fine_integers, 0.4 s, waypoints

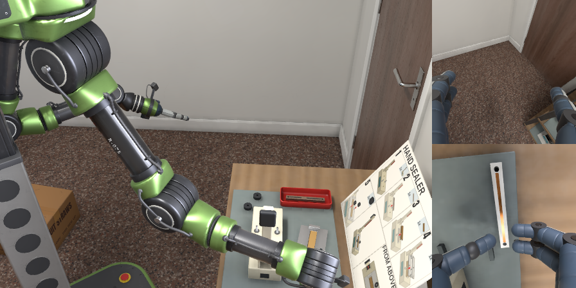R 410 -614 35, -1 -2 -100, -63 -77 3, 18, tips 0 -18 129, 12 18 130, -12 17 130. L 470 205 157, 78 26 -57, 31 -95 0, 126, tips 0 75 145, 12 -74 147, -12 -74 147. Base. Camera -88 -1039 1010, 41 69 -60, 84 -54 -3
41037,-61370,3547,29328,-10473,-94,1848,0,-1831,12880,1151,1752,13018,-1151,1703,13035,47029,20505,15667,-26300,-4203,-13663,12610,0,7518,14543,1152,-7405,14655,-1151,-7406,14655,0,0,0

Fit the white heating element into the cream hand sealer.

41078,-61307,1501,29326,-10477,-101,1867,0,-1831,12977,1151,1784,13121,-1151,1807,13033,47019,20510,15673,-26294,-4210,-13684,12610,0,7519,14542,1152,-7410,14652,-1152,-7410,14652,-5,-1,-3
